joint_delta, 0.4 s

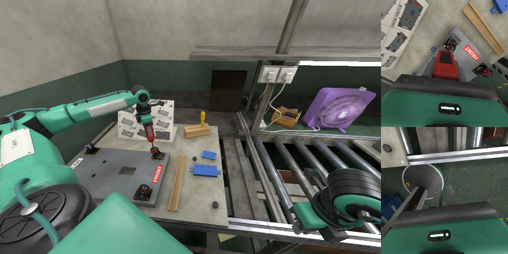R joints 95 49 -96 135 -89 87 56, 383 -180 185, 0 0 -100, 51 -86 0, 13. L joints 83 84 -79 109 91 -94 -10, 465 500 216, 0 0 -100, -57 -82 0, 42. Torso joints 613. Base. Camera 115 32 643, 69 41 -59, 51 -86 0

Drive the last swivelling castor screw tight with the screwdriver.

R500498500498500500500500 L489499495498494514499490 B500500500
